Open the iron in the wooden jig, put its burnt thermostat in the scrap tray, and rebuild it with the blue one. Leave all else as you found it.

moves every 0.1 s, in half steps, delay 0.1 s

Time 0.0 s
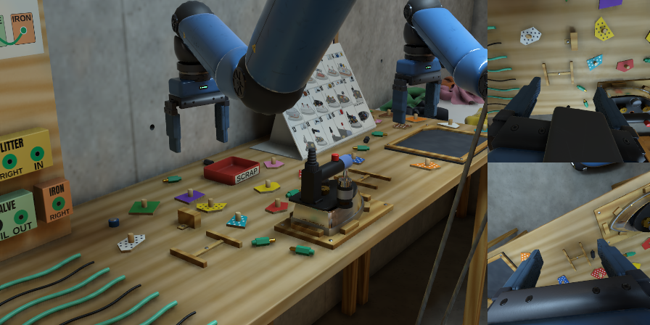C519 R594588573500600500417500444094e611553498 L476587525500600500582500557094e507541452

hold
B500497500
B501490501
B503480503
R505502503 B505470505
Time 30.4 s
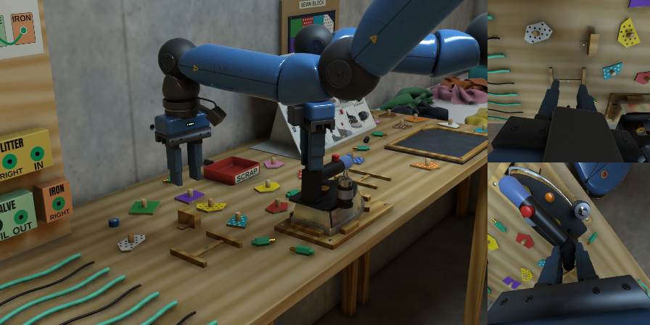C519 R530598523500600500540500408025e610538521 L470602518500600500577500564033e539542479

R502500501500390500500
R502500501500390500500
R502500501500390500500
R502500501500390500500
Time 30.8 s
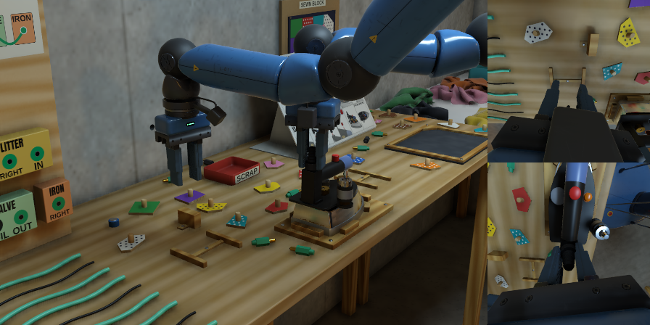C519 R531598523500600500595500468025e610538521 L470602518500600500577500564033e539542479

R502500501500390500500
R502500501500390500500
R502500501500390500500
R502500501500388500500
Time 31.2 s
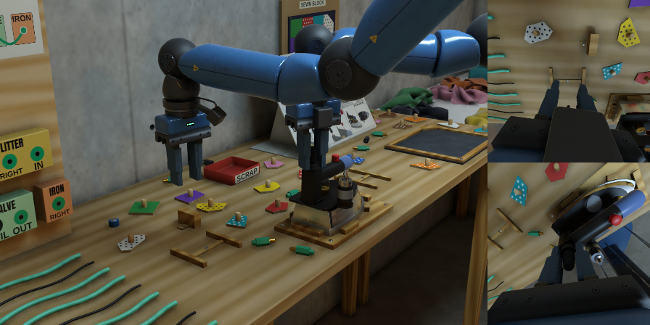C519 R531598523500600500587500549025e611538520 L470602518500600500577500564033e539542479

R502500501500390500500
R502500501500398500510
R500500500500436500509
hold
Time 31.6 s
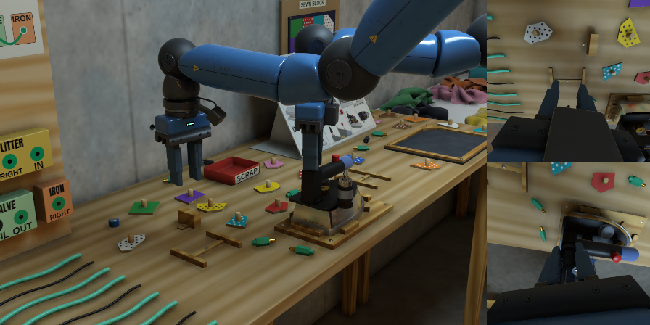C519 R531598523500600500528500596025e611538520 L470602518500600500577500564033e539542479

R500500500500496500500
R500498500
hold
hold
hold
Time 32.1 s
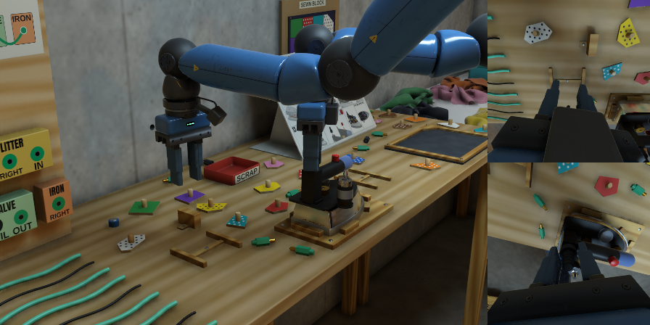C519 R531598523500600500524500597034e611538521 L470602518500600500577500564033e539542479

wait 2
R500500500500542500500
R500500500500584500500
R500498500500600500500
R500498500500600500500
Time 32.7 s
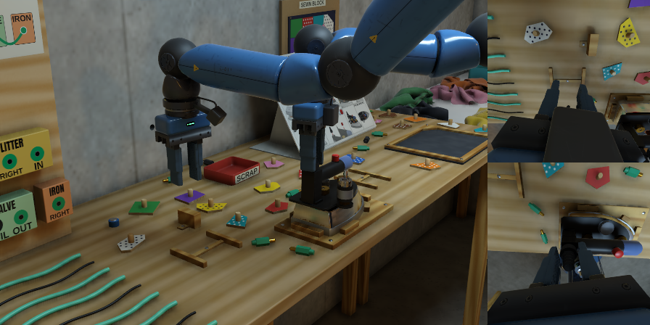C519 R531598523500600500553500585034e610538521 L470602518500600500577500564033e539542479

R500500500500600500500
R501500498500600500500
R501498498500600500500
R502500501500600500500
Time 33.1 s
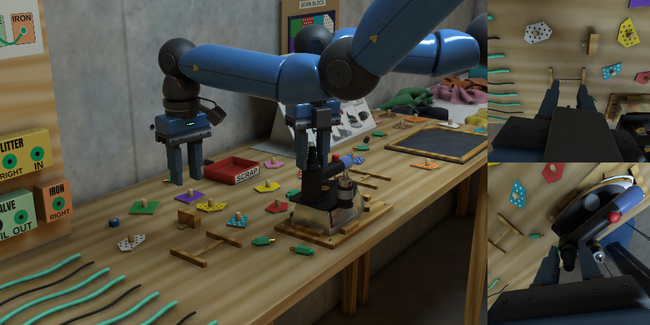C519 R530598523500600500597500525034e610538521 L470602518500600500577500564033e539542479

R502500501500600500500
R500500500500600500500
R500500500500600500500
R500498500500600500500
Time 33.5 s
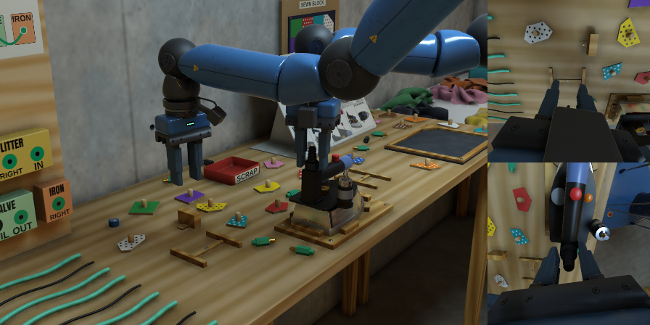C519 R531598523500600500587500451034e611538521 L470602518500600500577500564033e539542479

R501498498500600500500
R501500498500600500500
R500500500500600500500
R500500500500600500500
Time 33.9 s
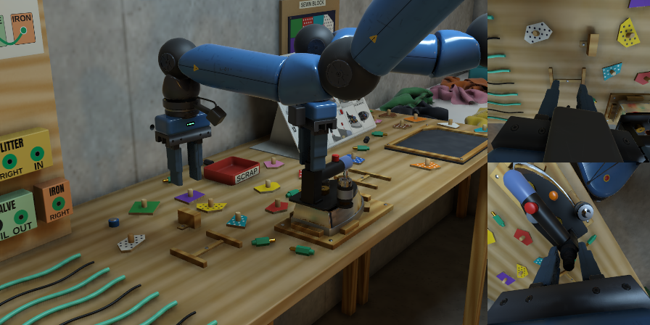C519 R531598523500600500529500404034e611538521 L470602518500600500577500564033e539542479

R500498500500600500500
R502500501500600500500
R500500500500600500500
R500500500500600500484
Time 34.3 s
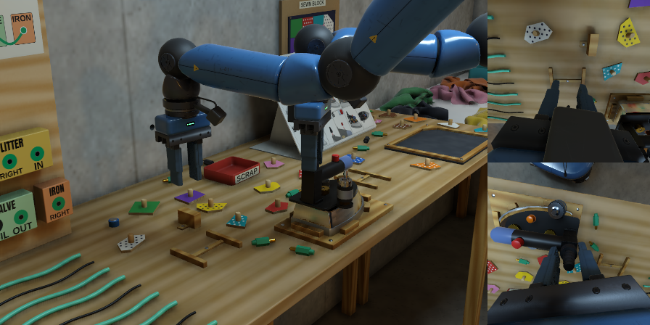C519 R531598523500600500455500411034e611538521 L470602518500600500577500564033e539542479

R501498498500600500500
R501498498500584500500
R500500500500510500500
R500500500500432500500
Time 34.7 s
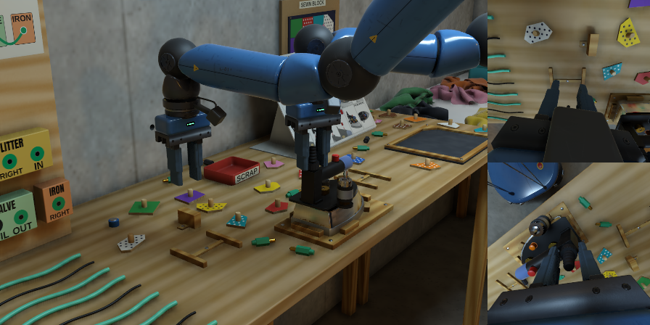C519 R531598523500600500408500462028e611538520 L470602518500600500577500564033e539542479

R502500501500396500500
R502500501500390500500
R500500500500390500500
R500500500500390500490
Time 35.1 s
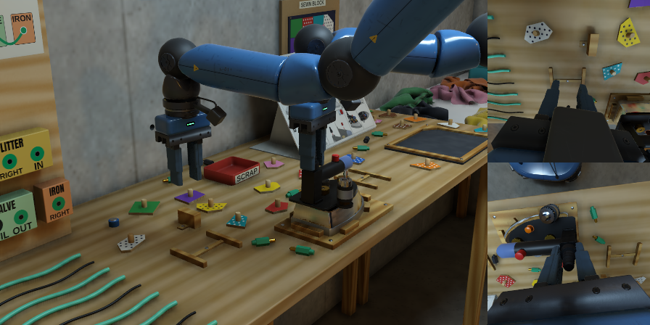C519 R531598523500600500449500414026e611538520 L470602518500600500577500564033e539542479

R500500500500390500500
R500500500500390500500
R500500500500390500500
R500500500500390500500
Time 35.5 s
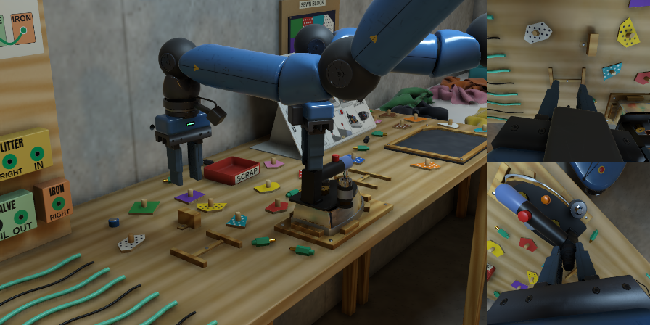C519 R531598523500600500530500405026e611538520 L470602518500600500577500564033e539542479

R500500500500390500500
R500500500500390500500
R500500500500388500500
R500500500500390500500
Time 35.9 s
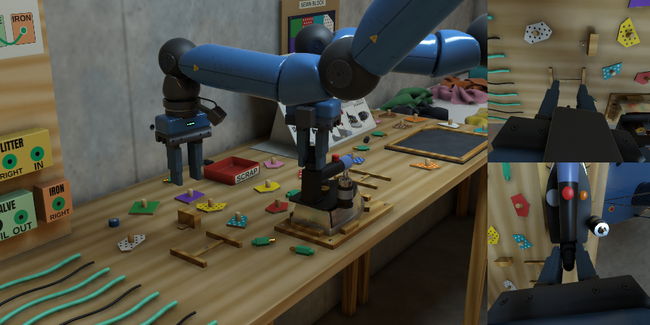C519 R531598523500600500591500458025e611538520 L470602518500600500577500564033e539542479

R500500500500390500500
R500500500500390500500
R500500500500390500500
R502500501500390500500
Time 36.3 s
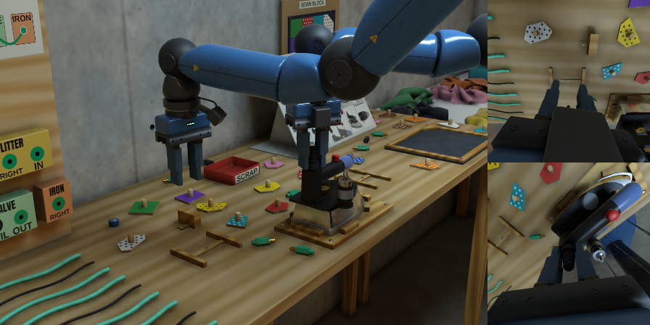C519 R531598523500600500592500540025e611538521 L470602518500600500577500564033e539542479

R503498499500388500500
R501498498500396500500
R500496500500436500500
hold
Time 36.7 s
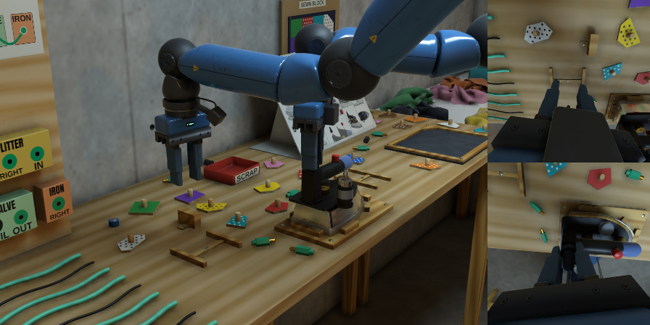C519 R531598523500600500533500594025e611538521 L470603518500600500577500564033e539542479

R500496500
R500498500500500500500
R500498500
hold
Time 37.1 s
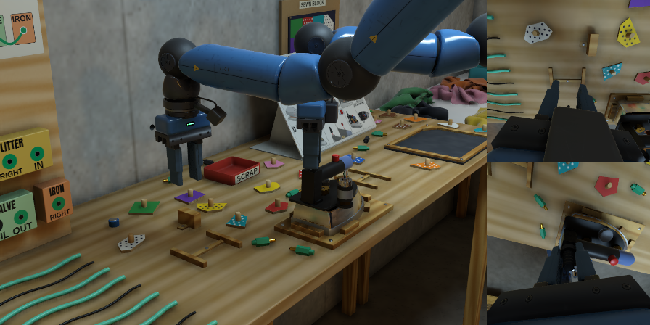C519 R531597523500600500524500597025e611538521 L470602518500600500577500564033e539542479

hold
hold
R503492499
R502482501
R506474506500508500500
